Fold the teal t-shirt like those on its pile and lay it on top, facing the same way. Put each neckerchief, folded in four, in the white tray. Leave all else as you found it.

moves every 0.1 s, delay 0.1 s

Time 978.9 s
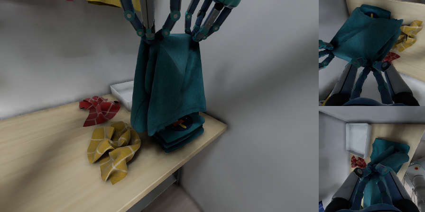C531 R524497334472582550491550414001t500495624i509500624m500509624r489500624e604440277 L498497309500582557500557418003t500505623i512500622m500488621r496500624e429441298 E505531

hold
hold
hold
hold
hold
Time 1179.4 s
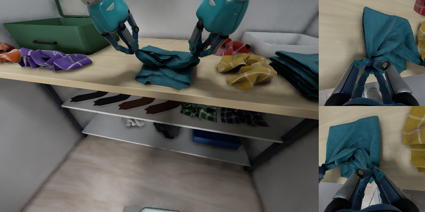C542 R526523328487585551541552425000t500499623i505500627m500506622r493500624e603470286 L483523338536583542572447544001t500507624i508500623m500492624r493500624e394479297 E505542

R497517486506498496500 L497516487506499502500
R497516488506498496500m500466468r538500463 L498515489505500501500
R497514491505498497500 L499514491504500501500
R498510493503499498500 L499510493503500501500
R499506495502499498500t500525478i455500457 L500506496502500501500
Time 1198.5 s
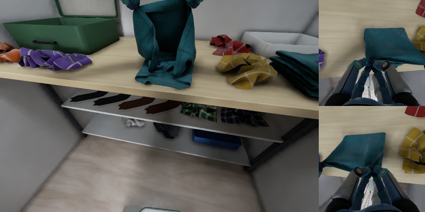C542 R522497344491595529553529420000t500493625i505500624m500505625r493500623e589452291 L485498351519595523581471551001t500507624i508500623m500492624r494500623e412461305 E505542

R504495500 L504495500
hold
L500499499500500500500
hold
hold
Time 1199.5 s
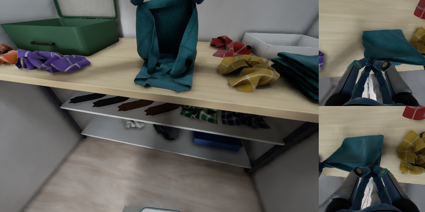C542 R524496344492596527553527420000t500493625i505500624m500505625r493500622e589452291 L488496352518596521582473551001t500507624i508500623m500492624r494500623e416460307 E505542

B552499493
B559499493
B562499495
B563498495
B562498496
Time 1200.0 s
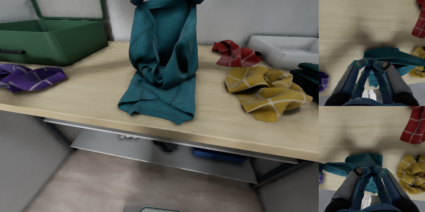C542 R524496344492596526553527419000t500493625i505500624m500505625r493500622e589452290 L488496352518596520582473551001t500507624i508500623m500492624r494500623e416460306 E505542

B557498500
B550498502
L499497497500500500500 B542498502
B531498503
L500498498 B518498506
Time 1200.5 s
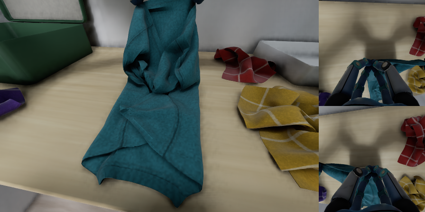C542 R524496344492596526553526419000t500493625i505500624m500505625r493500622e589452290 L488496351518596520582474551001t500507624i508500623m500492624r494500623e416460305 E505542

hold
hold
hold
hold
hold
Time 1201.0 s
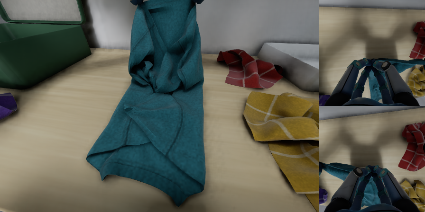C542 R524496344492596526553527420000t500493625i505500624m500505625r493500622e589452291 L488496351518596520582474551001t500507624i508500623m500492624r494500623e416460306 E505542

hold
hold
hold
hold
R501502502 L500502502 B500500500
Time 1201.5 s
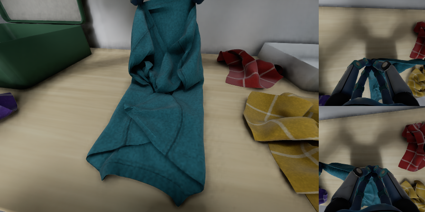C542 R524496344491596526553527419000t500493625i505500624m500505625r493500622e589452290 L488496352518596520582474551001t500507624i508500623m500492624r494500623e416460306 E505542

R501506505500499499500 L501506505501499501500
R502512510 L502512509
R503515512501499498500 L502515512501498501500
R503519513501499498500 L502518514501498502500
R503520514501498498500 L502520514502498502500
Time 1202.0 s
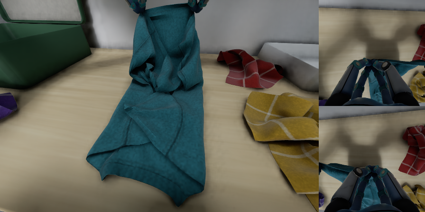C542 R525501348493596526555526420000t500493625i505500624m500505625r493500622e588455291 L488502356517596521581474553001t500507624i508500623m500492624r494500623e419462306 E505542

R503522514501498498500 L503522513502498502500
R502523513500499498500r537500466 L502523513501498502500
R502523512500500498500 L503523512501499502500
R502523511500500498500 L502523511500499502500
R502524510499500498500 L502524510500500503500
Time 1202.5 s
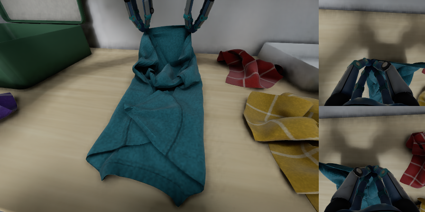C542 R527514356496596526557524421000t500493625i505500624m500505625r493500622e583461293 L490514363512596524580476555001t500507624i508500623m500492624r494500623e425468307 E505542

R502524509499500498500 L502525509500500503500
R501525507498500498500 L502525507499500502500
R501525506498501498500 L501524506499499502500
R501523505 L500523504499499501500
R501520503499500500500 L500521503498500501500
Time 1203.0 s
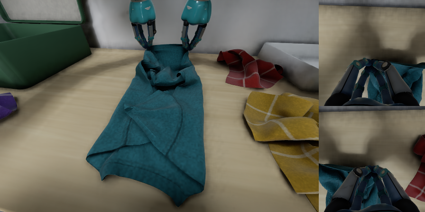C542 R528529361500597523558519420000t500493625i505500624m500505625r493500622e575469294 L491529368508597522581481556001t500507624i508500623m500492624r494500623e434474307 E505542

R501516502498500500500 L500516502
R500511500 L501510500
R500505499 L500504499
hold
hold
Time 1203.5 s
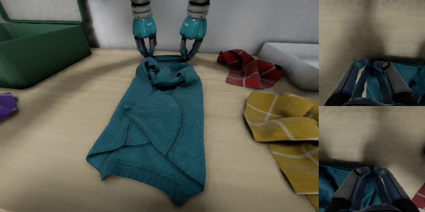C542 R528537362500598521557517420000t500493625i505500624m500505625r493500622e571474294 L491537370507598520581483556001t500507624i508500623m500492624r494500623e438478306 E505542

hold
Ri462500462 L499499500m500523485
Rt500523482i470500473m500469472r530500477 Lt500490493i486500491m500516489r513500490
Rt500504493i492500490m500492490r509500492 Lt500502498i499500497m500502496r499500497
Rt500490498i511500498m500512498r491500500 Lt500512499i509500499m500490498r488500499
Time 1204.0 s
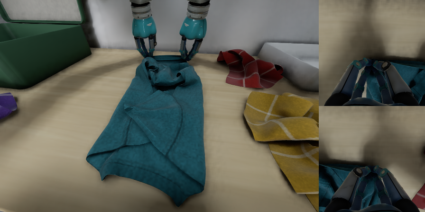C542 R528537362500598521557517420000t500492625i505500624m500505625r493500622e571474294 L491537370507598520581482556001t500507624i509500623m500492624r494500623e438478306 E505542

Rt500488499i515500500m500515499r487500501 Lt500513500i511500501m500488500r486500501
Rt500487500i516500501m500515500r485500502 Lt500512500i511500501m500488500r487500501
Rt500494501i509500502m500508501r491500502 Lt500505500i506500501m500494501r494500501
Rt500499501i503500501r497500501 Lt500501500i502500500m500498500
Rt500501500 Lt500499500
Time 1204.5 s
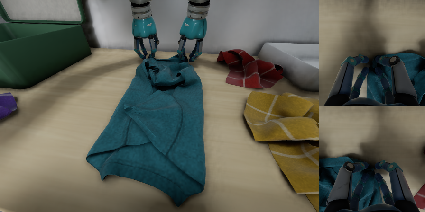C542 R528537362500598521557517420027t500479623i520500623m500519623r480500623e571474294 L491537370507598520581483556027t500521623i520500623m500480623r480500623e438478306 E505542

Ri499500500r501500500 Lt500498499i496500499m500504499r503500499
Rt500501500 Lt500494498i491500497m500509497r508500497
Lt500493497i489500495m500511495r511500495
Lt500495498i492500497m500508497r508500497
Lt500504502i506500503m500493503r494500503
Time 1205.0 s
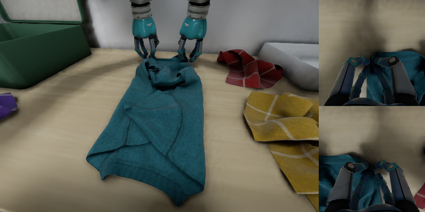C542 R528537362500598521557517420026t500480623i520500623m500520623r480500623e571474294 L491537370507598520581482556015t500516621i513500621m500487621r486500620e438478306 E505542

Rt500499500i501500500m500501500r499500500 L500498499t500507503i510500504m500490504r490500504
R500495499 L500494499
R500489499 L500489499
R501483499 L499483499
R502479498t500499500i501500500m500501500r499500500 L497478499499500500500t500501500i502500500m500498500r498500500
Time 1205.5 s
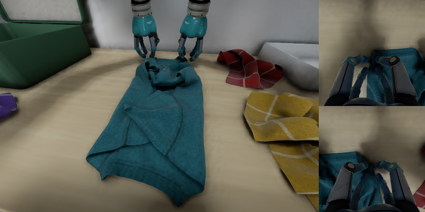C542 R528535362500598521557517420028t500480623i521500623m500521623r479500623e572473294 L491535370507598520581482556027t500521623i520500623m500480623r480500623e438477306 E505542

R504476497499500500500t500496500i504500500m500504500r496500500 L496476498t500504500i505500500m500495500r496500500
R505475495 L495476496499500500500i504500500r496500500
R506476492498499501500 L491476493498500500500
R507477488498499501500 L489477490497500500500
R509479483498500501500 L486478486497500500500
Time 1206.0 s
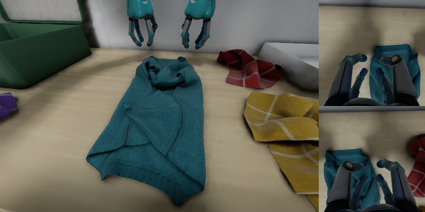C542 R530524360499598519558516420035t500476623i524500623m500524623r476500623e577466294 L488524368507598518581484556035t500525623i524500623m500476623r476500623e433471307 E505542

R511480480497500501500 L484480483498500500500
R511482478497500501500 L483483481498500500500
R511485478 L483486481497500500500
R510489480498500500500 L485489483
R508492484 L489492486498500500500
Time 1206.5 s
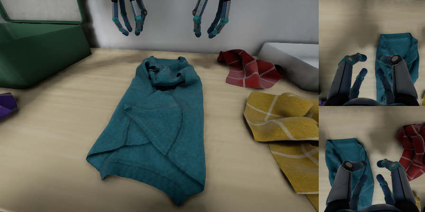C542 R536514350498599516558514420036t500475623i525500623m500525623r475500623e590461291 L480514360507599514581486557036t500525623i524500623m500475623r475500623e420466307 E505542

R504495490 L493495491
hold
hold
R498499494 L501499494
R495499487 L502499486501500500500
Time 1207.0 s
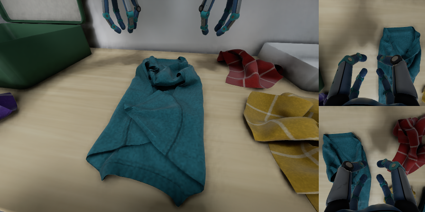C542 R538512345498599514558513419036t500475623i525500623m500525623r475500623e594460290 L476512356507599512581487557036t500525623i524500623m500475623r475500623e415466306 E505542

R492499480 L503499478
R489499475 L505499472501500501500
R488500470501500499500 L506500467501500501500
R487500467 L507500464501500500500
R486500466501500499500 L506500464501500500500
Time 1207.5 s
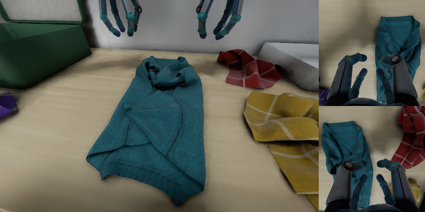C542 R533513334499599515558513419036t500475623i525500623m500525623r475500623e596459289 L478513343506599514581487557036t500525623i524500623m500475623r475500623e410466305 E505542

R485500467 L506500464
R486500469501500500500 L506500466501500501500
R488500473 L505500470
R491499479500500499500 L504499476
R494499485500500499500 L503499483500500500500
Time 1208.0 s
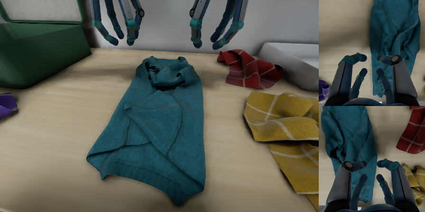C542 R526513317499599517558514420036t500475623i525500623m500525623r475500623e596458289 L481513325506599516581486557036t500525623i524500623m500475623r475500623e407467304 E505542

R497499491 L501499491
hold
L500499499
hold
R499499500t500497500i503500500m500503500r497500500 Lt500504500i504500500m500496500r496500500
R495500500499500500500 L496498499t500512500i512500500m500488500r488500500
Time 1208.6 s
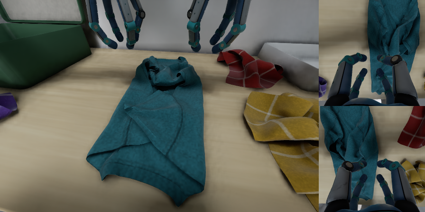C542 R524513313500599517558514420036t500475623i525500623m500525623r475500623e595458289 L482514321506599516581486557036t500525623i524500623m500475623r475500623e407467304 E505542

R490501501498500500500 L491498499499500500500
R485503502497500500500 L485499499498500500500
R481506503496500500500 L482499498498500501500
R478509503494500500500 L479498498497500501500
R478511503494500500500 L477498498497500501500
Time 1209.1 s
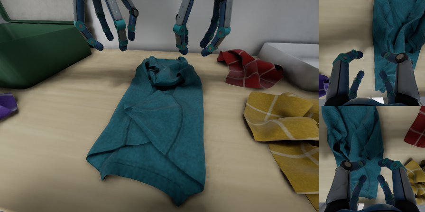C542 R518516315500599512558510419042t500473623i527500624m500528623r472500623e588460292 L476514320505599514581488557059t500536623i536500623m500464623r464500623e402467302 E505542

R480512502494500500500 L478499498497500501500
R483512501495500500500 L480499499497500501500
R488510501496500500500 L485498499
R491507500497500500500 L489498499499500501500
R495503499 L494499499
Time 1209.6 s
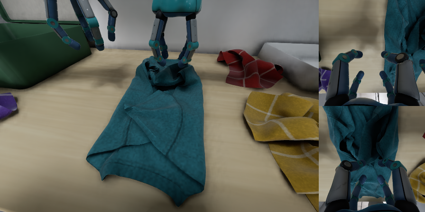C542 R508523316500600501558501418042t500473623i527500624m500528623r472500623e577465294 L465513320503600509581492557060t500537623i536500623m500463623r464500623e393466298 E505542

L498499499
hold
hold
R503498504t500501500i499500500m500499500r501500500 L502498504t500495500i495500500m500505500r505500500
R505496509 L504498510
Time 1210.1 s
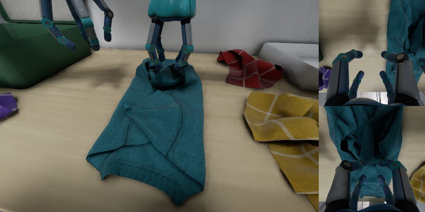C542 R507524316500600500558500418042t500473623i527500624m500528623r472500623e576466294 L464514320503600508582493558060t500537623i536500623m500463623r464500623e392466297 E505542

R507494514501500500500 L506499516t500495500i495500500m500505500r505500500
R509493518502500500500 L507499520t500495500i495500500m500505500r505500500
R510492522502500500500 L508498524t500495500i495500500m500505500r505500500
R511492523502500500500 L509498526t500496499i495500499m500505499r505500499
R511492522502500500500 L509499525t500489496i484500494m500516494r516500494
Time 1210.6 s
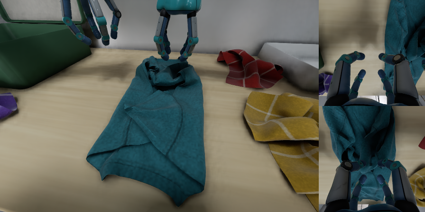C542 R511521325500600502558501418040t500473623i527500623m500527623r473500623e577464294 L467513330503600508582493558045t500529623i529500623m500470623r471500623e398466300 E505542

R510492520502500500500 L508499522t500496499i495500499m500505499r505500499
R508494515502500500500 L506498518t500493498i490500497m500510497r510500497
R505495510 L504498512t500505502i507500503m500493503r493500503
R503497505501500500500 L502499505
hold
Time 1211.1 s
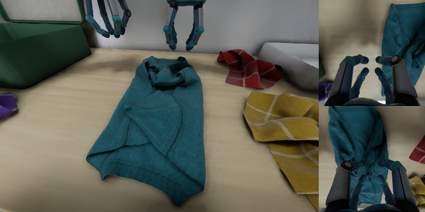C542 R516519335500600505558504418040t500473623i527500623m500527623r473500623e577463294 L471514341503600508582493558027t500521621i519500621m500481621r481500621e405466303 E505542

R500499499 L500498499
hold
Rt500505500i495500500m500495500r505500500
R500500502t500505498i493500498m500494498r506500498
R499501506499500500500t500514495i480500492m500481492r519500492
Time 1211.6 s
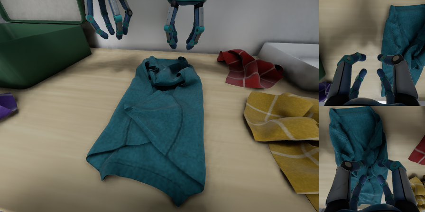C542 R516518335500600505558504419038t500475623i526500624m500526623r474500623e577463294 L471513342503600508582493557039t500526623i526500623m500473623r474500623e406466303 E505542

R499503510t500503499i495500498m500495498r505500498
R499505513499500500500t500508497i489500495m500489495r511500495
R499507514498500500500t500495503i508500504m500507504r493500504
R499509513498500500500
R499510511498500500500i509500504
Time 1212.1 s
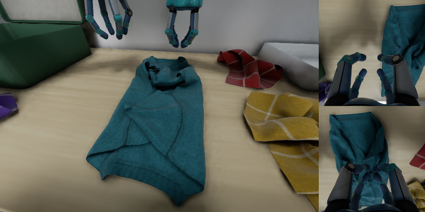C542 R515521341500600502558502418016t500484621i513500619m500513619r487500619e572465294 L471513342503600508582493557039t500526623i526500623m500473623r474500623e406466303 E505542

R499511510
R499512508t500499500m500502501
R500514506500500500500
R500516504r499500500
R500516502
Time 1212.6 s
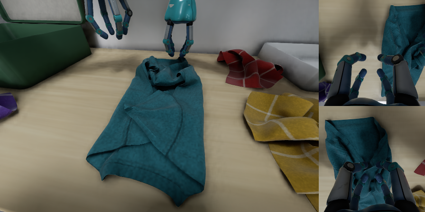C542 R515529347500600500558500418029t500479623i521500623m500521623r479500623e565469294 L471513342503600508582493557039t500526623i526500623m500473623r474500623e406466303 E505542

R500515501
R500513500
R499510499
R500506499
R500503499
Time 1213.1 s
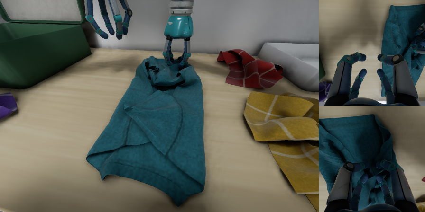C542 R515537347500600500558500418029t500479623i521500623m500521623r478500623e563473293 L471513342503600508582493557039t500526623i526500623m500473623r474500623e406466303 E505542

R500500499
hold
hold
Rt500503500i497500500m500496500r503500500
Rt500505500i495500500m500495500r504500500
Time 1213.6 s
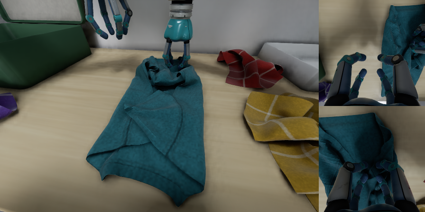C542 R515538347500600500558500418029t500479623i521500623m500521623r478500623e562474293 L471513342503600508582493557039t500526623i526500623m500473623r474500623e406466303 E505542

Rt500505500i495500500m500494500r504500500
Rt500505500i495500500m500494500r505500500
Rt500505500i495500500m500494500r505500500
Rt500505500i495500500m500494500r505500500
Rt500505500i495500500m500494500r505500500
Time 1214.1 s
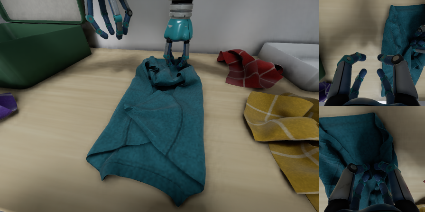C542 R515538347500600500558500418015t500486623i515500623m500514624r484500623e562474293 L471513342503600508582493557039t500526623i526500623m500473623r474500623e406466303 E505542

Rt500505500i494500500m500494499r505500500
Rt500505500i494500500m500493499r505500500
Rt500505500i494500499m500493499r505500500
Rt500505500i493500499m500492501r506500500
Rt500506499i491500500m500490500r507500499
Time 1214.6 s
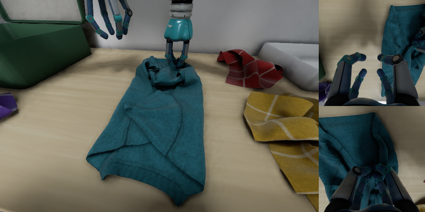C542 R515538347500600500558500418003t500493624i510500625m500509625r489500624e562474293 L471513342503600508582493557039t500526623i526500623m500473623r474500623e406466303 E505542

Rt500506499i489500500m500496497r510500500
Rt500506499i488500498r511500500
Rt500505498i490500496m500493495r512500498
Rt500512492i474500486m500472488r522500486
Rt500521484i460500472m500456474r537500470
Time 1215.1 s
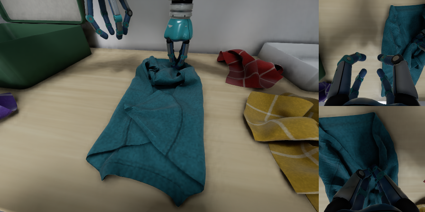C542 R515538347500600500558500418000t500498624i508500628m500511627r493500628e562474293 L471513342503600508582493557039t500526623i526500623m500473623r474500623e406466303 E505542

Rt500528475i450500455m500446456r545500454
Rt500527476m500446453r544500456
hold
hold
hold
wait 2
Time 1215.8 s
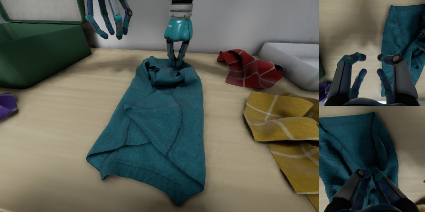C542 R515538347500600500558500418000t500499623i506500628m500510629r494500627e562474293 L471513342503600508582493557039t500526623i526500623m500473623r474500623e406466303 E505542

hold
R500499499
hold
hold
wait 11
R501494500
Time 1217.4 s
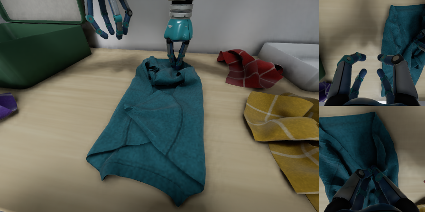C542 R515538347500600500558500418000t500499623i506500628m500510629r494500627e563474293 L471513342503600508582493557039t500526623i526500623m500473623r474500623e406466303 E505542

R501489500
R502484501
R504481502
R506480504500501500500
R508482505501502500500
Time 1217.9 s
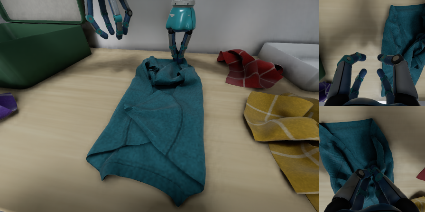C542 R516532349500600500558500418000t500499623i506500628m500510629r494500627e564471294 L471513342503600508582493557039t500526623i526500623m500473623r474500623e406466303 E505542

R513485506503505500500
R517486507504507500500
R520488509504507500500
R521490509503507500500
R522493508503508499500
